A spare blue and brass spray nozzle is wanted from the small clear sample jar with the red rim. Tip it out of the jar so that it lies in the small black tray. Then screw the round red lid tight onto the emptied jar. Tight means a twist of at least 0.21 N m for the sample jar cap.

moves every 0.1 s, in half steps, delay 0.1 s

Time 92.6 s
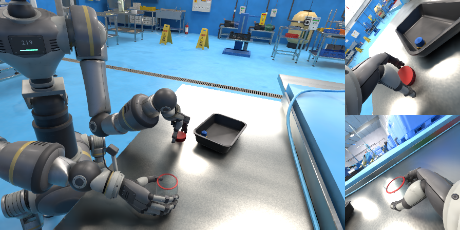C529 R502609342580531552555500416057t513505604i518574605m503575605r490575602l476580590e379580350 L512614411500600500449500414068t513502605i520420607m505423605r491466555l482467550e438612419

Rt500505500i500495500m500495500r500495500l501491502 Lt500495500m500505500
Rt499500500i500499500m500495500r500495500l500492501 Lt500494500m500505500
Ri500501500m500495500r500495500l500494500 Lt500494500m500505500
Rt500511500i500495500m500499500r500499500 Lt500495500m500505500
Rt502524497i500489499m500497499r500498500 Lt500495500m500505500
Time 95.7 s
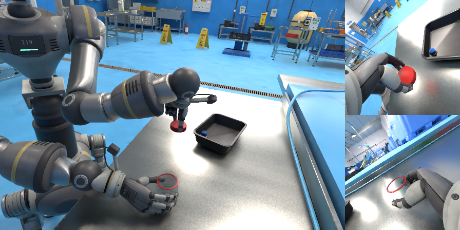C529 R502609342580532551555497416048t513510605i517569605m503570605r489570602l477566592e379581351 L508590386500600500516500401050t513490605i520424607m505430605r492465547l482465543e437569376

Rt498529493m501491498 L484502398497472500500e502408469
L485502400497472500500e515408477
L485502400500474500500e530412485
L485504400500474500500e546418495
L485504405500474500500e562428508
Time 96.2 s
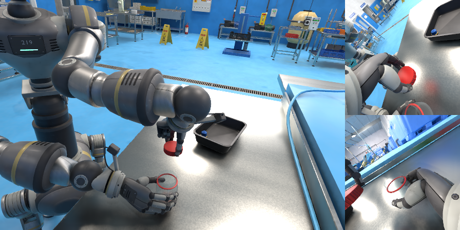C529 R502609342580532551555497416048t513510605i517569605m504570605r489570602l477566592e379581351 L504591357499600500541500409050t512489605i520424607m506430606r491464547l482465543e443545370

L486502412500476500500e577442519
L488500434497482500500t501487498m499514497e573464524
L494500456497488500500e559484523
L497500479e536494514
R500502500 Le511498504
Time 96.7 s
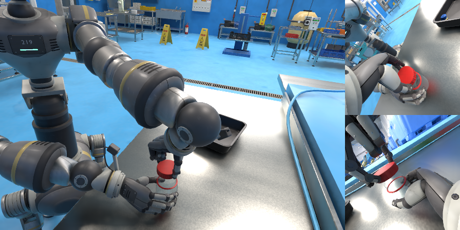C529 R502609342580532551555497416048t513510604i517569605m504570605r489570602l477566592e378581351 L502591342500600500553500415050t513489604i520424607m505430606r491464547l481465543e460536376

hold
hold
R505498503 L504498505
R511496509 L511494509
R524494519 L524492519e510486505
